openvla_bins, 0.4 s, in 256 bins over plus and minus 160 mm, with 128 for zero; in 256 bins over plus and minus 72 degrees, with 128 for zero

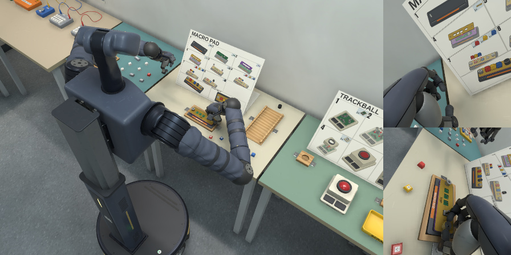R 105 -32 1574, 1 62 78, -55 -65 52, 8, tips 17 30 107, 18 63 108, 7 43 72, -9 40 62, -21 39 57. L -120 -301 1673, 1 62 79, -47 70 -54, 17, tips 17 -24 106, 17 -70 108, 6 -43 74, -10 -40 66, -21 -39 59. Base. Camera 1236, -1 -62 -78

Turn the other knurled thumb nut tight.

128 128 128 128 143 146 0 129 139 122 130 119 123 128 128 127 128 128 128 128 128 127 128 128 128 128 128 128 46 128 128 128 128 128 128 128 128 128 128 128 128 128 128 128 128 128 128
